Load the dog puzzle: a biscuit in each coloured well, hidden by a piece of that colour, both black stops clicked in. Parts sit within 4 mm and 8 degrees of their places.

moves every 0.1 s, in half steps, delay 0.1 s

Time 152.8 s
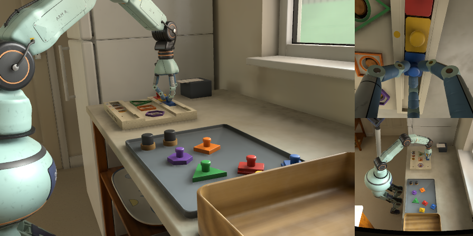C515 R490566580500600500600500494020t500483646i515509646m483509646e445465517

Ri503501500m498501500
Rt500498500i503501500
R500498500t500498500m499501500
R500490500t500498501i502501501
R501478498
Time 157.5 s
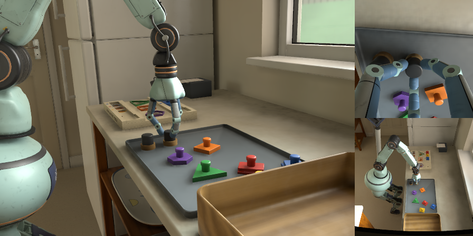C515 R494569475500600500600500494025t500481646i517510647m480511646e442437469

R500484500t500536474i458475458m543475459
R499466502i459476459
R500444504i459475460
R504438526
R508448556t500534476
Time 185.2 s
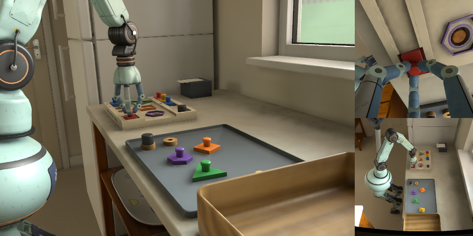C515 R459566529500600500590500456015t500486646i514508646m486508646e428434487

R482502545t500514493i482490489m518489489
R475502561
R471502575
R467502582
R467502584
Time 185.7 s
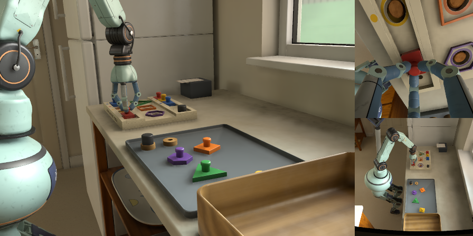C515 R453566544500600500590500456015t500486646i514508646m486508646e427438495

R467502584
R467502584
R467502584
R470502576
R474502563
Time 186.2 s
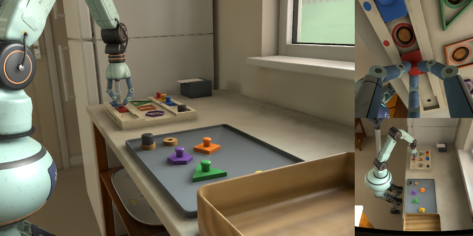C515 R444566566500600500590500456015t500486646i514508646m486508646e425444508

R481504546
R489504530
R493502515
Ri483489490
hold
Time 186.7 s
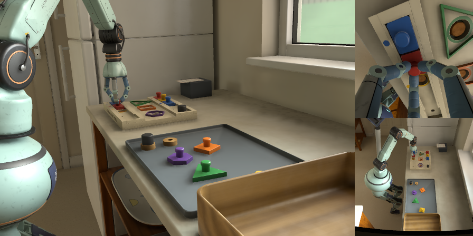C515 R440566575500600500590500456015t500486646i514508646m486508646e424446512

hold
Rt500510495i487492493m514492492
Rt500504499i495497498m505497498
Rt500499500i501501500m499500500
Rt500497500i503502500m497502500
Rt500495500i504502500m496502500
Rt500492500i506503500m495503500
Rm496502500
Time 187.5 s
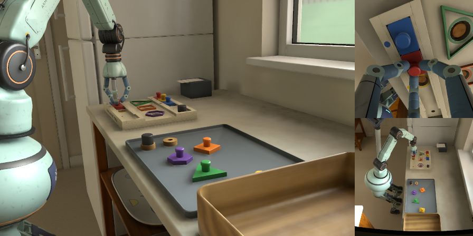C515 R440566575500600500590500456025t500480646i518510646m482511646e424446512

Rt500496500i502501500m498501500
R500498500
R502488501
R503476497t500498500i502501500m498501500
R513464482
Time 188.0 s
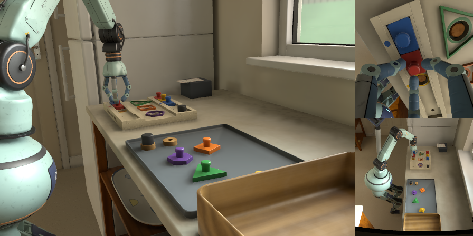C515 R440564575500600500590500456031t500476646i520512646m480512646e424445510

R524458462
R541468437
R555486417
R562496407
R562500407
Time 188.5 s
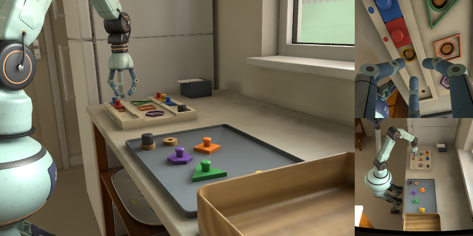C515 R452557558500600501590501456035t500474646i522513646m478513646e426438497

R562500405
R562500407
R562502407
R562502407
R562500405
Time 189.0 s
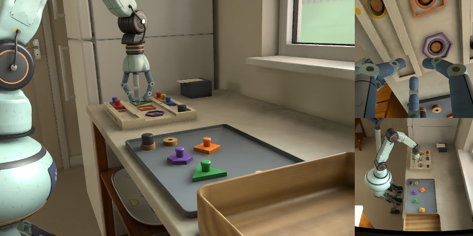C515 R469557532500600501590501456035t500474646i522513646m478513646e429434485

R562500405
R563502410
R564502406
R564500406
R561500409
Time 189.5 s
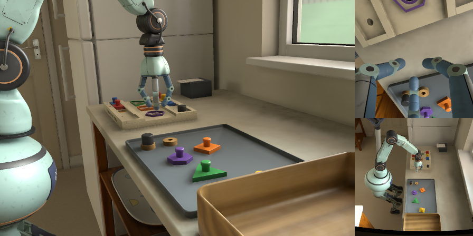C515 R487558507500600501590501456035t500474646i522513646m478513646e433434477

R562500407
R562502407
R564502406
R563502408
R562504407
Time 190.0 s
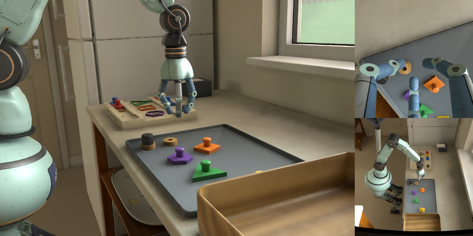C515 R504558481500600500590500456035t500474646i522513646m478513646e441437470

R561506409
R557510418
R546512431
R533512451
R519508471
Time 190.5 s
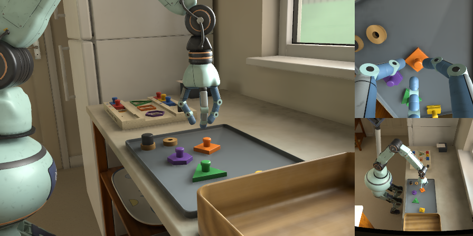C515 R518560461500600500590500456035t500474646i522513646m478513646e451443464

R508504488
hold
R500500500500500500500
hold
R500502500
R500508500
R501518503
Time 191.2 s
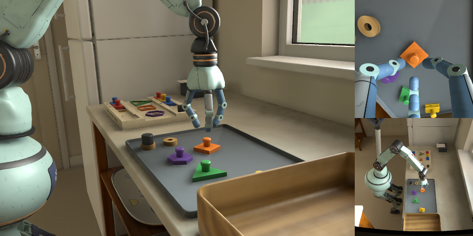C515 R519561460500600500590500456035t500474646i522513646m478513646e452444463

R501532503
R502540501t500504500i497498500m504498500
R500536500
R500524500t500504500m504498500
R498512499t500504500i497498500m504498500
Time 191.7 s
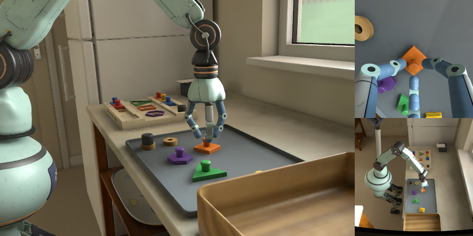C515 R519570460500600500590500456029t500478646i520511646m481511646e457447463

Rt500504500i497498500m504498500
R500500500t500504500m504498500
Rt500504500i497498500m504497500
Rt500504500i497498500m504497500
Rt500499500i497498501m500499500
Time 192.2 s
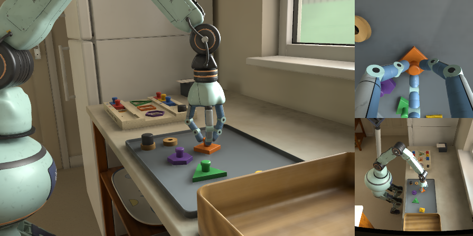C515 R519571460500600500590500456019t500483647i516509646m485509647e457447463

R500498500t500499500i496498501
R500490500t500504499i497499499m505497498
R499476502t500509497i493496495m510494495
R498454504t500509496i492496494m512493494
R495438511500502500500
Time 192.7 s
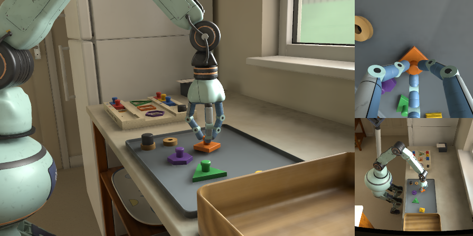C515 R519567460500600500590500456016t500484647i514508646m486508647e454445463

R484442536500506500500
R471454564500508500500t500507497
R461472586500510500500
R458488593500512500500
R456496597501514503500
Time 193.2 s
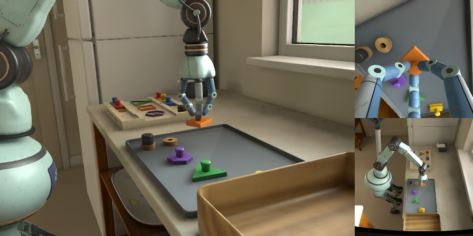C515 R512555475501600500587499450016t500484646i514508645m487508647e443438469

R454500598501512503500t500508497i491495496m512493494
R456500598500512500500t500509496i490495495m513492493
R456500598500512500500i491496496m511493494
R456500597502512501500i490495495m512492493
R456500598502514501500t500510495i488494494m514491492
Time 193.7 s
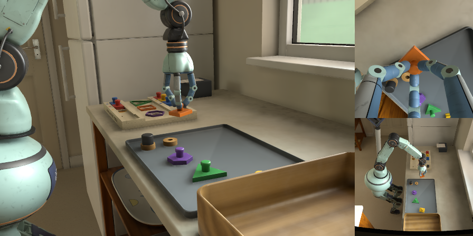C515 R499554502500600499580499440016t500484646i514508646m487508647e437436477

R456500598502514501500
R453500599502512501500
R455500596502512501500
R456500597502512501500
R456500598500512500500t500509496i491496496m512492493
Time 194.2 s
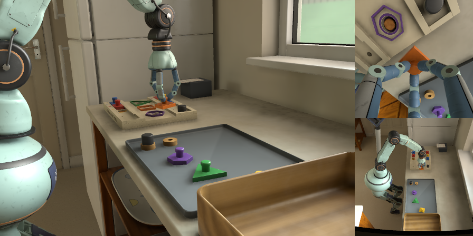C515 R487554529500600500572500431015t500485646i514508645m487508646e435438486

R456500598500512500500t500510495i489495495m513491492
R456500598502514501500t500507497i493497497m510493494
R456500597502514501500
R460506589502512501500t500508496i491496496m511492493
R463514582502510501500t500507497i492497497m510493495
